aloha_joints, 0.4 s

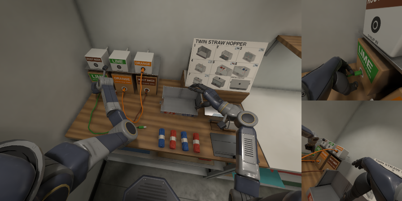R joints 62 22 -51 93 90 -57 -61, 544 -164 205, 48 57 -67, 53 42 74, 96, tips 15 -12 123, 21 106 124, 4 106 125, -13 107 122, -28 104 102. L joints -12 47 53 61 -61 -51 84, 652 438 93, 56 4 -83, 8 -100 0, 14, tips 15 -26 124, 15 -68 125, 6 -43 74, -10 -40 66, -22 -39 60. Torso joints 669. Base. Camera 110 11 675, 63 9 -77, 14 -99 0
[-0.218, 0.821, 0.920, 1.058, -1.070, -0.884, 1.463, 0.15, 0.015, -0.026, 0.124, 0.015, -0.068, 0.125, 0.006, -0.043, 0.074, -0.010, -0.040, 0.066, -0.022, -0.039, 0.060, 1.081, 0.381, -0.884, 1.619, 1.578, -1.002, -1.071, 1.00, 0.015, -0.012, 0.123, 0.021, 0.106, 0.124, 0.004, 0.106, 0.125, -0.013, 0.107, 0.122, -0.028, 0.104, 0.102, 0.669, 0.000, 0.000, 0.000]

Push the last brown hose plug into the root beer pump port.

[-0.347, 0.776, 0.861, 0.964, -1.265, -0.945, 1.900, 0.15, 0.016, -0.026, 0.124, 0.015, -0.068, 0.125, 0.006, -0.043, 0.074, -0.010, -0.040, 0.066, -0.021, -0.039, 0.060, 1.081, 0.381, -0.884, 1.618, 1.578, -1.001, -1.071, 1.00, 0.015, -0.012, 0.123, 0.021, 0.106, 0.124, 0.004, 0.106, 0.125, -0.013, 0.107, 0.122, -0.028, 0.104, 0.102, 0.669, 0.000, 0.000, 0.000]
